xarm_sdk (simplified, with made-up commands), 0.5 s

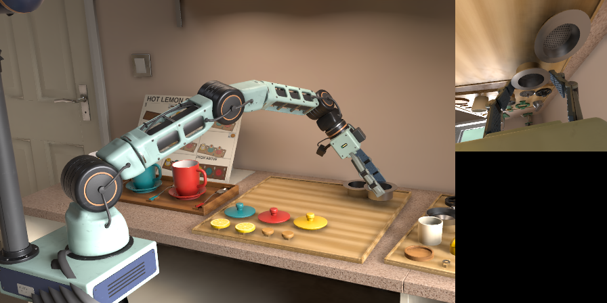R 701 -424 865, 14 -57 -81, 97 24 0, 90. Base. Camera -829 -866 1411, 82 50 -27, 50 -86 -6
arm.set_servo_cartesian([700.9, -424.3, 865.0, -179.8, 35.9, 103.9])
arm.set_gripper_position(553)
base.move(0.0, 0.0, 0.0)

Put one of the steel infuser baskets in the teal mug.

arm.set_servo_cartesian([678.4, -323.2, 908.0, -179.6, 35.7, 107.0])
arm.set_gripper_position(530)
base.move(0.0, 0.1, 0.0)
